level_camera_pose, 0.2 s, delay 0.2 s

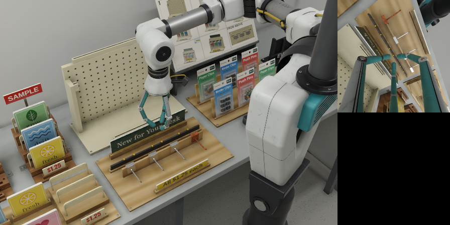R -31 916 975, 0 100 0, -45 0 -90, 22, tips 0 -17 199, 15 9 200, -15 9 200. Base. Camera 1048, 0 66 75, 100 0 0
R492729494500600500455500410022t500500500i500500500m500500500 B500500500

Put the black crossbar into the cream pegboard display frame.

R491736495501600498455499410022
